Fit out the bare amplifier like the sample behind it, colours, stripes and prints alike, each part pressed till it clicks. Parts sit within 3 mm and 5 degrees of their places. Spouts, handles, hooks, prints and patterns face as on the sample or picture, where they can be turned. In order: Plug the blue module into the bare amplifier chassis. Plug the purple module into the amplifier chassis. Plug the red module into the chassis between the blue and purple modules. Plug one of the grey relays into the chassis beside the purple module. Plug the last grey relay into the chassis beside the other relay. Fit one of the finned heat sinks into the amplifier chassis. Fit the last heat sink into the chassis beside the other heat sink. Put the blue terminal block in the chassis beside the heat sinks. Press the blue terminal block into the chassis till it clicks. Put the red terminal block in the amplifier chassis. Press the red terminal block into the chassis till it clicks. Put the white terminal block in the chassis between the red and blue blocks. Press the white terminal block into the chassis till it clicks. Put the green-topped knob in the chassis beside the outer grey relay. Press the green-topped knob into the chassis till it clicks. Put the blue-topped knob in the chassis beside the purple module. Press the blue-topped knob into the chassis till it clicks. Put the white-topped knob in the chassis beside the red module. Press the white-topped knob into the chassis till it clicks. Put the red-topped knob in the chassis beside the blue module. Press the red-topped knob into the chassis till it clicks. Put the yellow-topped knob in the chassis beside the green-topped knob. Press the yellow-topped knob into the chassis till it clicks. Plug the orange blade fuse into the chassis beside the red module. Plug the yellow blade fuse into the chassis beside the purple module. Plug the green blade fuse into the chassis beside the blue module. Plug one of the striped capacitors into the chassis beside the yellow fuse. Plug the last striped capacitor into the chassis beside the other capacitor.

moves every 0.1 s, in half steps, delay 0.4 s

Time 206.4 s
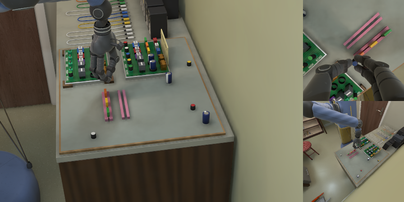C535 R454748652500600498442498419003t500486676i515511678m485513678e417620562

R419498590e528502580
R423504586500500504500e526502581
R432512579
R449516557t500506498
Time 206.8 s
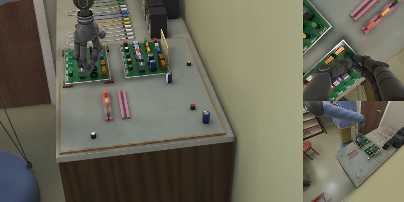C535 R436748673499600496442496419003t500486676i515510678m485512678e424618578

R470512533i500496499m500495498
R485508515t500505498i500497499
hold
hold
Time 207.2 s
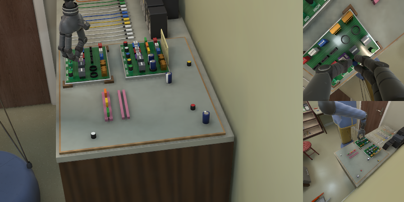C535 R420749691498600495442495419003t500486676i515510678m485513678e430619597

R498498502
hold
hold
R498502500502500500500
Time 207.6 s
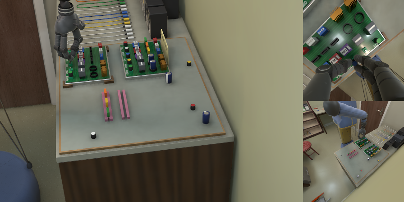C535 R416751696497600496442495419004t500486677i515511678m485513678e432621602

R498504500
R498506500
R498508502
R498508502
R498506502
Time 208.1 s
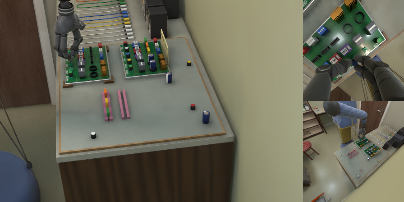C535 R416752696497600497442495419004t500486677i515511678m485513678e432621602

hold
hold
hold
R498502502t500503499i500498499m500497499
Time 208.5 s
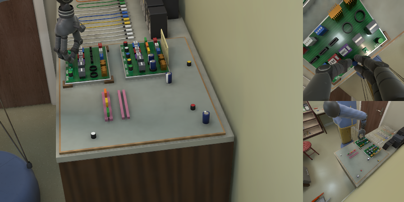C535 R416754695497600497442496419004t500486677i515511678m485513678e433623601

R498504502t500501500i500499500m500499500
R498504502t500498500i500502500m500502500
R498502502t500497500i500503500m500503500
Rt500496500i500504500m500504500
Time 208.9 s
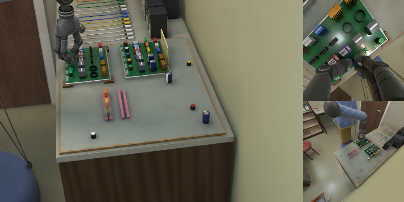C535 R415754695497600497442496419004t500485677i515511678m485513678e433623602

Rt500493500i500510500m500508500
Rt500495500i500511500m500508500
Ri500508500m500505500
Ri500502500m500501500
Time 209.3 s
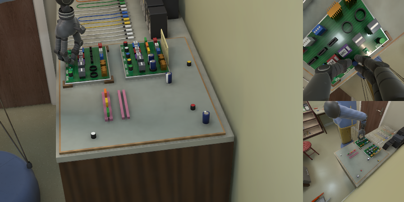C535 R415755695497600497442496419007t500484677i515512678m485514678e433624602

Rm500499500
R498488502
R498476500i500499500
R492472494
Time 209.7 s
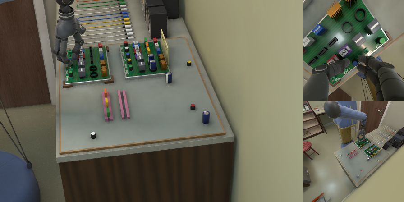C535 R415756695497600497442496419022t500478677i515522678m485522678e433624602

R487474487502500498500
R481484479504500496500e488488463
R479496475504500494500
R485508483
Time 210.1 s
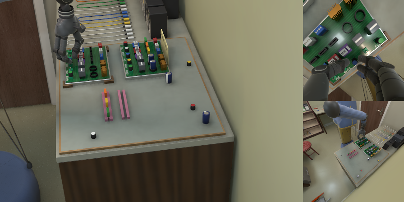C535 R415753695497600497442496419022t500477677i515522678m485521678e432623601

R494514496
R498516502
R498520502t500499500
R496528500
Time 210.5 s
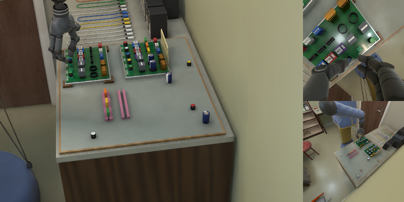C535 R412750691500600499442499419021t500477677i515521678m485521678e430620595

R496532500
Rt500496503
R494528498496500504500t500495504
Rt500494505
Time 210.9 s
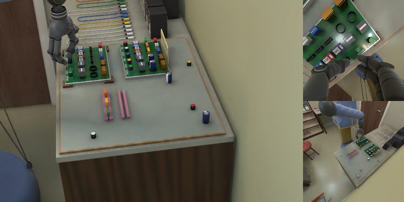C535 R412752690501600501442501419019t500479675i515521678m485521678e431622594

Rt500493506
R494524496t500492506
R494510496t500491507
R494494496t500490506
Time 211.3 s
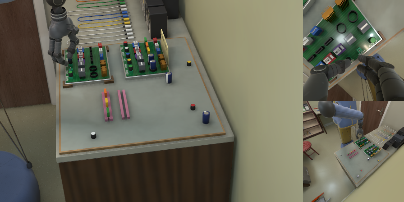C535 R412753691502600502442503419017t500481673i515521678m485521678e431623593

R496486498t500491505
R500480498e494480500
R505470482t500500499
R512468459t500505497
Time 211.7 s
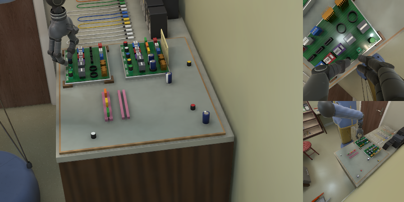C535 R412752690502600502442503419019t500480676i515521678m485521678e430622592

R524480427t500505496
R533492404e462506390
R538498392e452508383
R540498392t500501500e448510385
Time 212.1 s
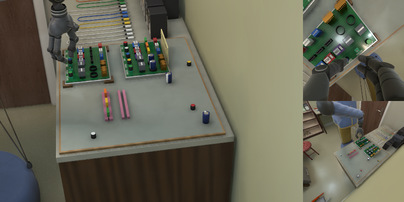C535 R412748688500600500442500419027t500472680i515521678m485521678e428618591

R540498392e444514389
R540498392e439514395
R538498390e437518401
R538498390e435518406
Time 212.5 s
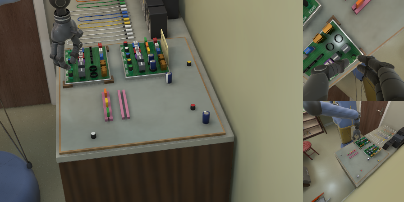C535 R420746668500600500442500419022t500477677i515521678m485521678e420618568

R540498390e434518414
R540498392e436520423
R540498392e438522429
R540498390e439522437
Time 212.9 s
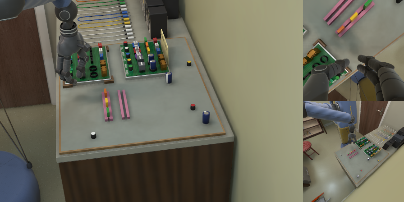C535 R429746643500600501442500419021t500478677i515521678m485521678e406621545

R540498390e441522443
R540502394e447524449
R537516402e458524460
R530528417498498500500
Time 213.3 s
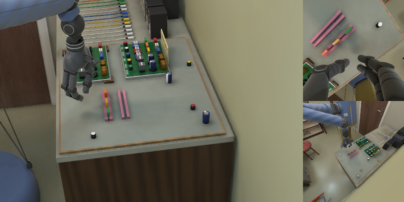C535 R438746618500600501442500419021t500478677i515521678m485521678e391625527

R521526449
R511516477498500498500
R502504494
R498498500
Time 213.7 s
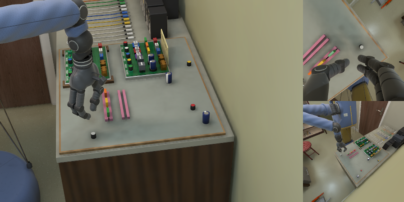C535 R446748594500600501442500419021t500478677i515521678m485521678e379630516

hold
hold
R500512502
R500524502
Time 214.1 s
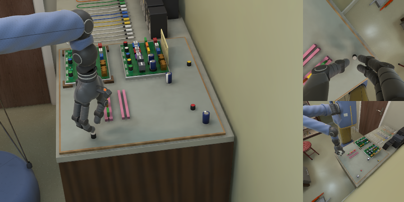C535 R450752586500600501442500418021t500478677i515521678m485521678e377633513

R498532502
R500532502
R498526502
R498516502
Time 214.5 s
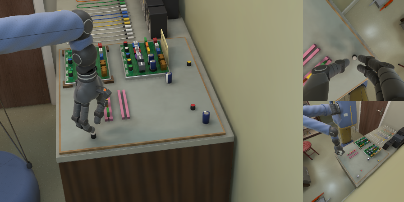C535 R450753586500600500442500418021t500478677i515521678m485521678e378633513

R498506502
R498500502
hold
hold
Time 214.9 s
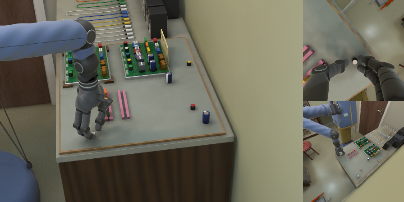C535 R450761586500600500442500418021t500478677i515521678m485521678e380637514

Rt500505500i500495500m500495500
hold
Rt500506500i500495500m500495500
Rt500505500i500495500m500495500
Rt500505500i500495500m500495500
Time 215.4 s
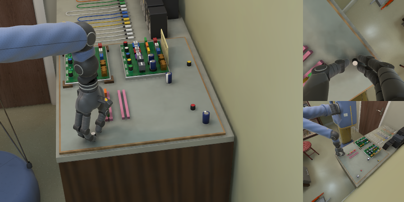C535 R450762586500600500442500418021t500478677i515521678m485521678e380638513

Rt500505500i500495500m500494500
Rt500502499i500499499m500499499
Rt500504498i500497499m500497499
Rt500507496i500495497m500495497
